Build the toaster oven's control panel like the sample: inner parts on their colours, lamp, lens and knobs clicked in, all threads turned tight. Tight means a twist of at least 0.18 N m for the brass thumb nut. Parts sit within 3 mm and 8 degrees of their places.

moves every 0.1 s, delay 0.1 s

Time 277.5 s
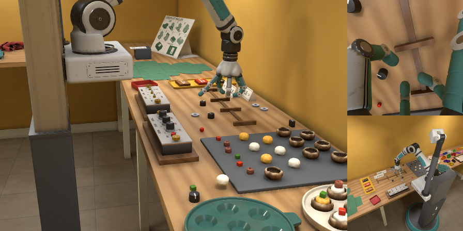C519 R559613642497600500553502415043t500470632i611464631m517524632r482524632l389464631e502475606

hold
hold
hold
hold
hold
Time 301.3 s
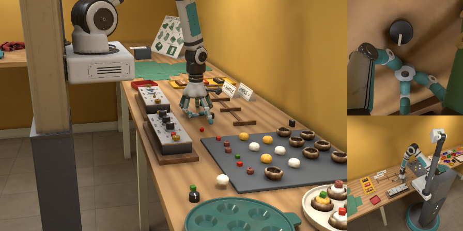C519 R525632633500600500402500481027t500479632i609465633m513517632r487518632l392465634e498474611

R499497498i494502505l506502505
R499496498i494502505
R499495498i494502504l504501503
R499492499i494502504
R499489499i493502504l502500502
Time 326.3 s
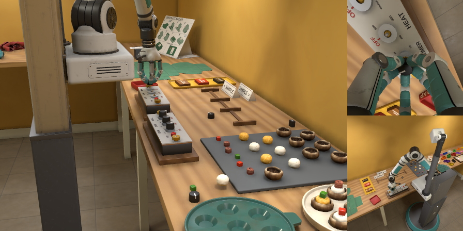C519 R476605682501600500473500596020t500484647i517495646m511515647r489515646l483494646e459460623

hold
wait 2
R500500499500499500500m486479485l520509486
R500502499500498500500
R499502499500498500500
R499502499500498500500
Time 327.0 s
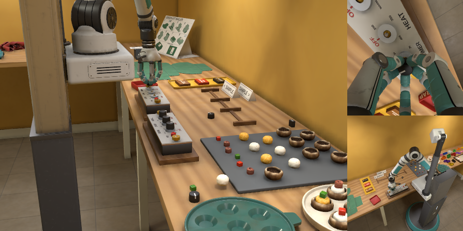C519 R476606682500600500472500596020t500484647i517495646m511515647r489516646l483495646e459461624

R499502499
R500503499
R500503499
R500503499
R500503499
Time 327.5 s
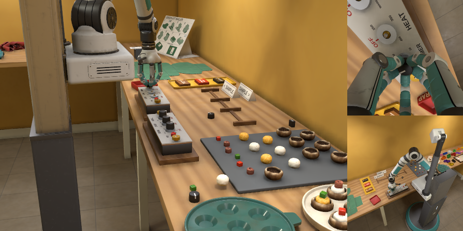C519 R476608682500600500470500595020t500484647i517495646m511515647r489516646l483495646e459462625

R499503499
R499502499
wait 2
R500502499
R500503499
R500505499
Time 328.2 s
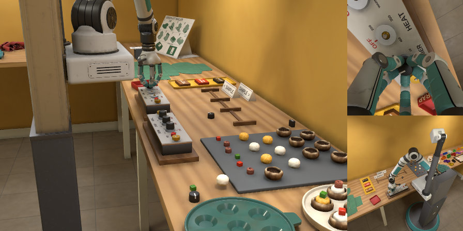C519 R476609682500600500470500595020t500484647i517495646m511515647r489516646l483495646e459463626

R500508499
R500510499
R500512499i479507487m485480485l521506487
R500513498
R500513499
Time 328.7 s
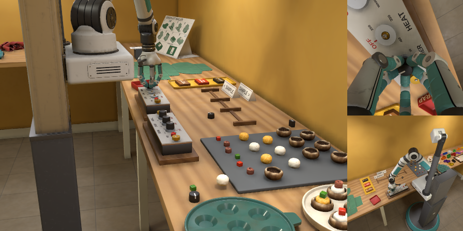C519 R476610682501600500470500595020t500483647i517495646m511515646r489515646l484494646e460463626

hold
hold
R500508498
R500504498
R500499498
R500496498
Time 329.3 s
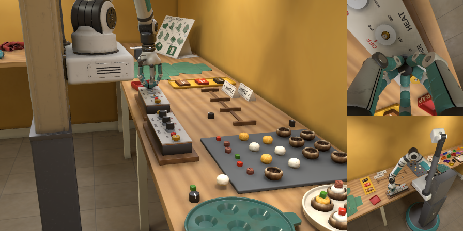C519 R476610682500600500470500595020t500483647i517495646m511515646r489515646l483494646e459463626

R500495498
hold
hold
R499499499t500513493i484505491m489484490r511485490l516506490
R499501499t500505498i494502497m496494497r504495497l506502497
Rt500499500i501500500m500501500r500501500l499500500
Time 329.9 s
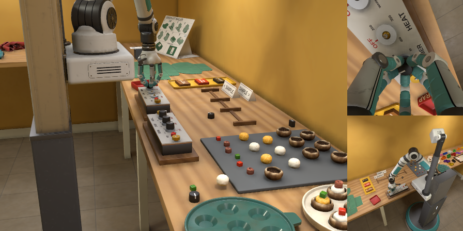C519 R476609682500600500470500595020t500483647i517495646m511515647r489515646l483494646e459463625

R500500499
Rt500499499m500500499r500500499
R500499499i500500499m500500499r500500499l500500499
R500495499t500497499i502499499m501502499r498502499l498499499
R500489499t500492500i507498500m504505500r496505500l493498500
R500485498t500493500i507497500m504505500
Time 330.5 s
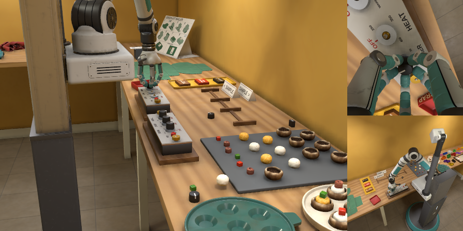C519 R476609682500600500470500595026t500480646i519494646m512518647r487517646l481493646e459462625

R502484496t500498500i503499501m501501500r499502501l497499501
R510489489t500499500i502499500m501501500r499501500l498500500
R520496481l499500500
R532499473500501500500i501500500
R539499466
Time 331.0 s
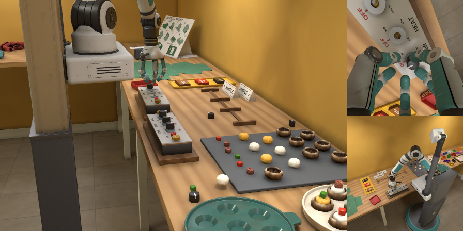C519 R481603678500600500470500595036t500474646i525492646m515521647r484521646l475492646e461458620

R543499462
R544499460
R545500460500501500500
R545499461
R544500460
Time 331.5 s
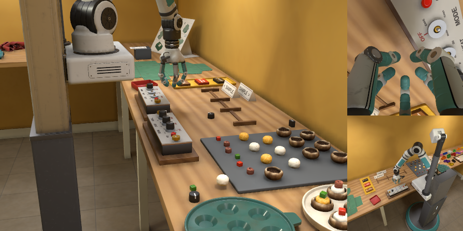C519 R504603659500600500472500596037t500474647i526492646m516522647r484522646l475492646e472456611

R544502460
R544509460
R544518461499501499500
R541526464
R537529468
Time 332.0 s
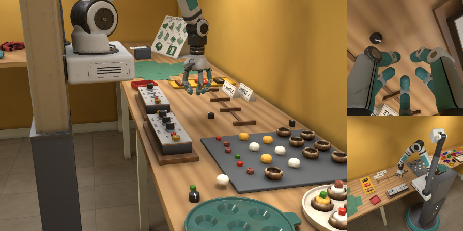C519 R528607638499600500472500596037t500474647i526492646m516522647r484522646l475492646e486459603

R526523477
R515515485
R506506493
hold
hold
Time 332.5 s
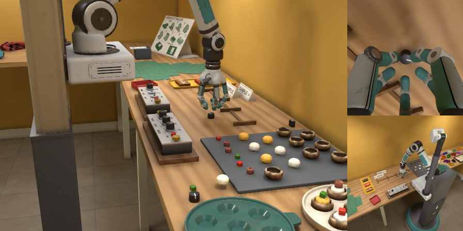C519 R541618627500600500473500596037t500474647i526492646m516522647r484522646l475492646e498467601

hold
R499503499
R498508499
R498513499501500500500
R499517500t500502500i499500500m499498500r501499500l501500500
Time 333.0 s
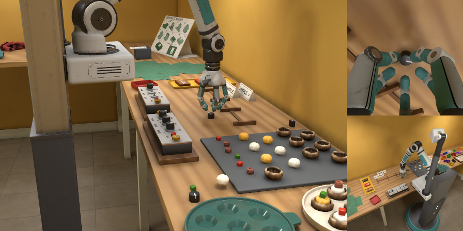C519 R541620627500600499473501596037t500474647i526492646m516522647r484522646l475492646e499468601

R499515499t500501500m499499500
R499510499t500504498i495501498m496495497r503496498l505502498
R499504499t500501500i499500500m499499500r500500501l501500500
R499501499t500504501i497501501m498497501r502498501l503501501
R499500499i498501501m499498501r502498501l502501501
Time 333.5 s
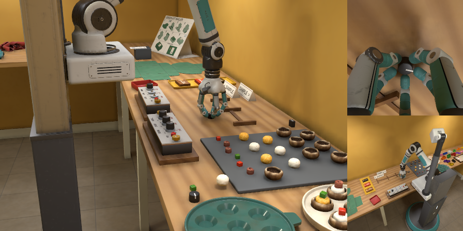C519 R541626627500600500473500596031t500477646i523493645m513519645r486520646l478493645e502472603

Rt500504500i496501500m497496500r503496500l504501500
Rt500506500i495502500m497495500r503495500l505502500
Rt500506500i495501500m497496500r503496500l505502500
Rt500500499i495501500m500500499l505502500
Rt500505497i495502497m496494496r504494497l506502497
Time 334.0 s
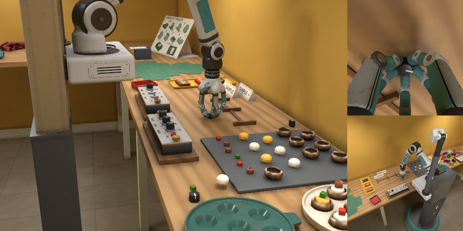C519 R541626627500600500473500596023t500481648i519494647m512516648r488517647l481494647e502472603

R499495499t500512493i487504492m490486491r509487491l514504491
R498489500500502500500t500517491i480507487m486480486r513481486l521506486
R492480503500509500500t500515492i482506489m487483488r512483488l519505488
R485472508500518500500r511484489l518505489
R475467516500528500500
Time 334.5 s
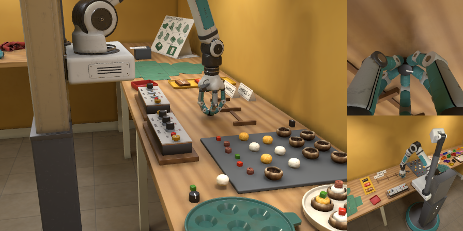C519 R539622628500600500478500598020t500482647i517494646m511515646r490515646l483495646e499469603

R467467521500537500500t500516491i480507488m486482487r512482487l520506488
R462472523500540500500t500517491i479507487m486481486r513481486l521506487
R461479524500541501500
R461485524501541501500
R462491524501540500500
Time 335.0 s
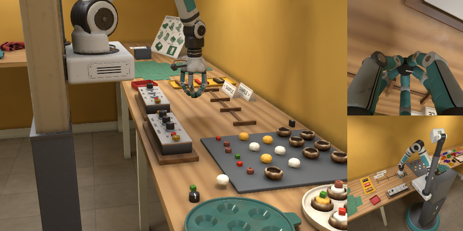C519 R520606641500600500549500587020t500482647i517494646m511515646r490515646l483495646e480456604

R462496524500539500500
R462498524500539501500
R462499523501540501500
R462499523501540500500
R462499524501539500500
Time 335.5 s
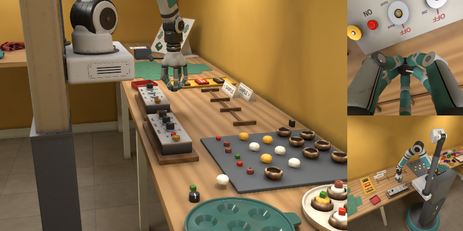C519 R501605653500600500592500539020t500482647i517494646m511515646r490515646l483495646e471455609

R463499524501539501500
R465500521501538501500
R469500518500536500500i480508487
R478500512500526500500
R488501507501515501500
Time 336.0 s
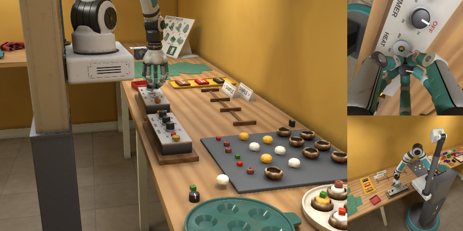C519 R482605665501600499595499470020t500482647i517494646m511515646r490515646l483495646e462455615

R496501502
hold
R500499499500500500500
hold
hold
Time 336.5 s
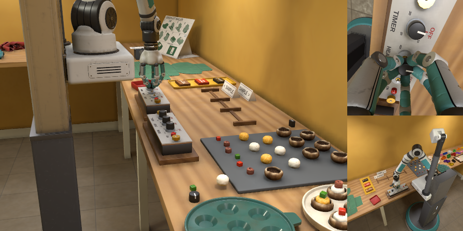C519 R479606667500600500590500457020t500483647i517495646m511515646r489515646l483495646e461456617

hold
R499500499500502500500
R499502499500503500500
R499502499500503499500
R499502499500503499500
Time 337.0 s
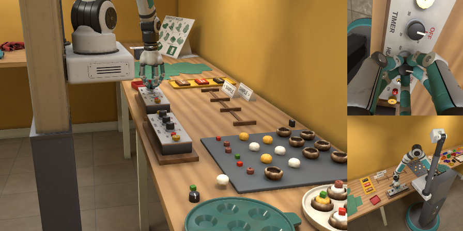C519 R479606667500600500589500455020t500483647i517495646m511515646r489515646l483495646e461456617

R499503499500502500500
R499503499
R499503499
R499503499
R500504499
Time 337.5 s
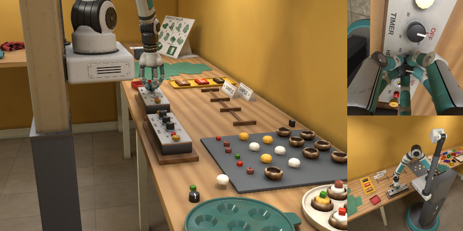C519 R479608667500600499588499452020t500483647i517495646m511515646r489515646l483495646e461457619

R500504499m486482487r512481486l521505487
hold
hold
R500501498
R499502499
R499505499
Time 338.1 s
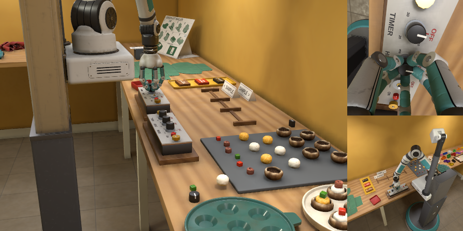C519 R479609667500600500588499452020t500483647i517495646m511515646r489515646l483494646e461458620

R500507499
R500510499
R500512499t500517490i479506487m486480486r514481486l521507486
R500513498
R500513498
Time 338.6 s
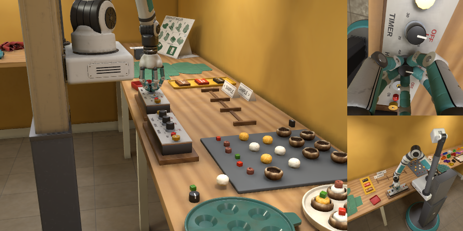C519 R479610667501600500588499452020t500483646i517495645m510516646r489515646l483495646e462459620

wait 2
R499508499
R499503499
R500499499
R500496499
R500496499
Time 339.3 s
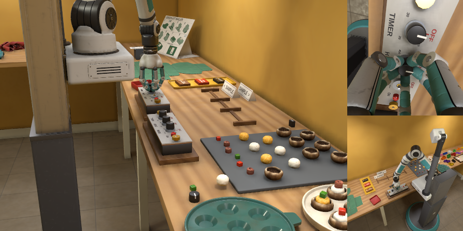C519 R479610667501600499588499452020t500483646i517495646m510516646r489516646l483495646e461459620

hold
R499497499
hold
hold
R500500499t500508496i489503494m492489494r507490494l511503494
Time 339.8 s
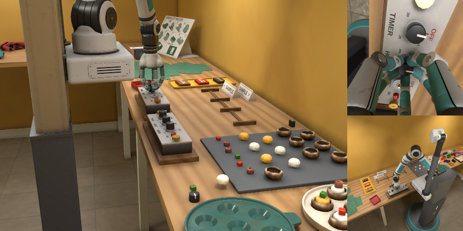C519 R479609667500600499588499452020t500483646i517495646m511515647r489516646l483495646e461458619

R500501499t500501500i499500500m500499500r500499500l501500500
R499501499t500499500i501500500m500501500r500501500l499500500
Rr500501500
Rt500499499i500500499m500500499r500500499l500500499
Ri501500499m501500499r500500499l499500499
R500495499t500495499i505498499m503503499r497503499l496498499
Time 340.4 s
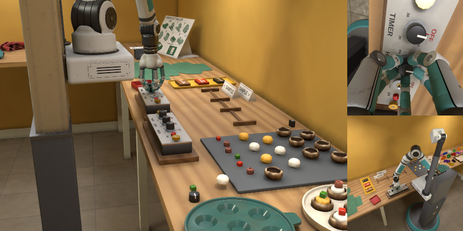C519 R479610667501600500588499452025t500481646i519494646m512517647r488518647l480495646e461458620

R500489498t500494500i507497500m504505500r496505500l493497500
R500484497i505498501m503504500l495498501
R502483494500501500500i502499501m502502500r499502500l498499501
R510488486t500498500i501500501
R518495475500502500500
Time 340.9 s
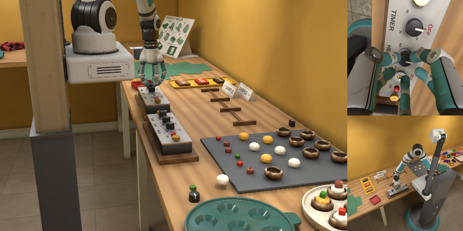C519 R480603666501600500588499452036t500475646i525492646m515521646r484522646l475492646e460455616

R525499462500503500500
R530500453500503500500
R531499448500503500500l499500500
R530499446500503499500
R529499445500503499500
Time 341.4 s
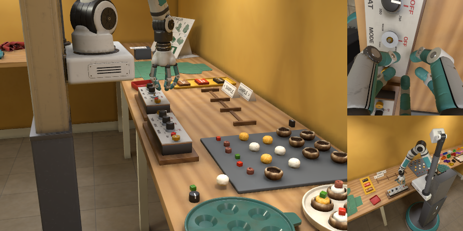C519 R495603643500600500585500447037t500473646i525492647m516521646r485522646l475492646e467451605

R528500445499503500500
R526500444499504500500
R524499443499504499500
R523499441500503499500
R521499441500503499500
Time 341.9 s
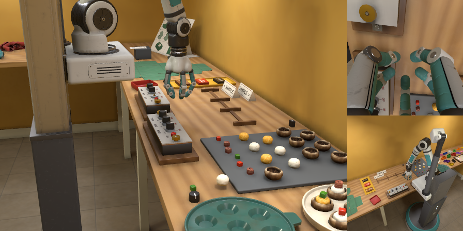C519 R509603614500600500582500442037t500473646i525492647m516522646r485522646l474492646e474448591

R519500440499503499500
R518499440499503500500
R516499440499503500500
R515499439499503500500
R512500438499503500500
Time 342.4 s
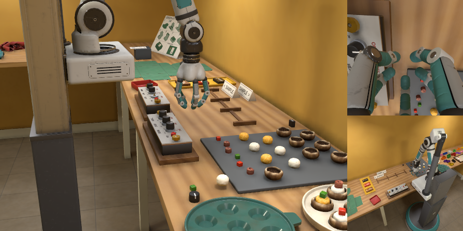C519 R520603582500600501578501438037t500473646i525492647m516522646r485522646l474492646e479447575

R511500438499503499500
R509500438499503499500
R508499438499504500500
R506499438499504500500
R504500437499503500500
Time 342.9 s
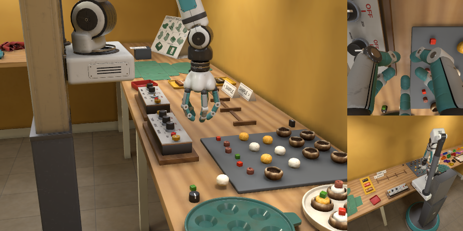C519 R525603546500600501574501432037t500473646i525492647m516522646r485522646l474492646e482449556

R502500437499503500500
R500499438499503500500
R499499438499503500500
R497500438499503500500
R495500438499504500500
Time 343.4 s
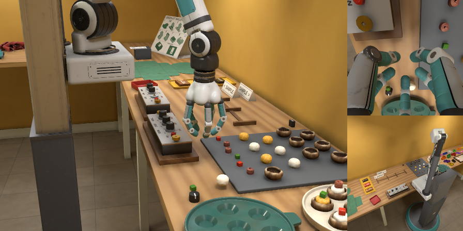C519 R526603516500600501570501429037t500473646i525492647m516522646r485522646l474492646e482451543

R493502438499504500500
R491509438499503500500
R489517440499503500500
R488525444499503500500
R488530451499503501500
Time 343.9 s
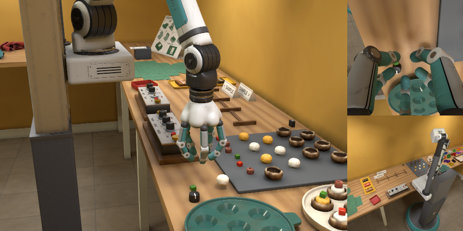C519 R521608483501600501565500424037t500473646i525492647m516522646r485522646l474492646e482459526

R490525464
R494516478499501500500
R497507491
hold
hold
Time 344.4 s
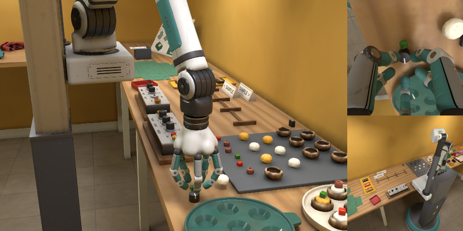C519 R518618469500600501563501423037t500473646i525492647m516522646r485522646l474492646e483470513

hold
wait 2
R500499502
R500500503
hold
hold
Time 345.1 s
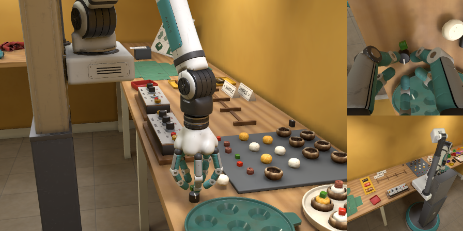C519 R518618469500600500563500423037t500473646i525492647m516522646r485522646l474492646e484470513

hold
R498502501
R497506502499500500500
R497508502
R499507502
R500504500
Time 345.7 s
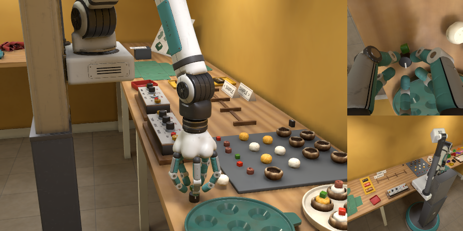C519 R517621470500600500563500423037t500473646i525492647m516522646r485522646l474492646e484471512

hold
R499499501
hold
hold
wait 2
R500501501
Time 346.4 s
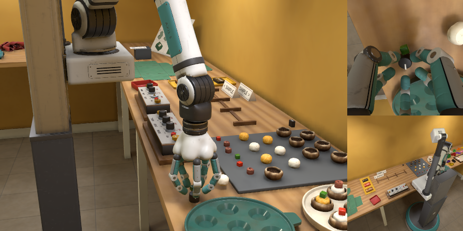C519 R517622470500600500563500423037t500473646i525492647m516522646r485522646l474492646e485472512

R500503501
R499504501
R499505501
R499505501
R499504501
